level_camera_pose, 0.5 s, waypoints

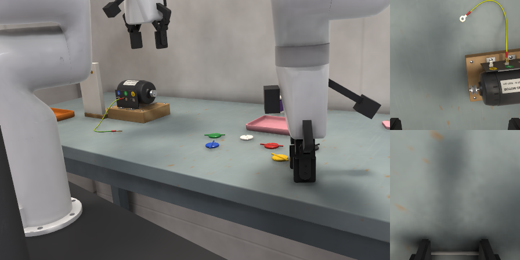R 149 225 566, 0 100 0, -13 0 -99, 45. L -116 51 962, 0 100 0, -70 0 71, 89. Camera 1049, -2 28 96, 100 8 0
R537556391500600500487500401045 L471513490500600500430500571089

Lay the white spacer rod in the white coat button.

R536552395500600500489500401043
